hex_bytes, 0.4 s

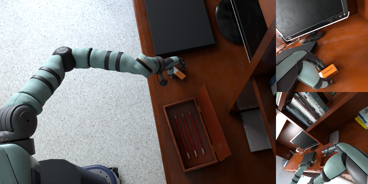R -74 851 -62, -33 9 94, 89 37 28, 81, tips 13 -10 103, 18 89 104, 3 90 105. L 31 1215 493, 28 95 -18, -67 6 -74, 30, tips 13 -18 104, 18 -60 105, 4 -62 105. Camera 1229, -10 94 32, 99 11 0

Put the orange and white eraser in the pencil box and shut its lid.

7FF7FC7FC800800800000800800800800800800800800800801800800800800800CE080277B7E78008557F38018237F3
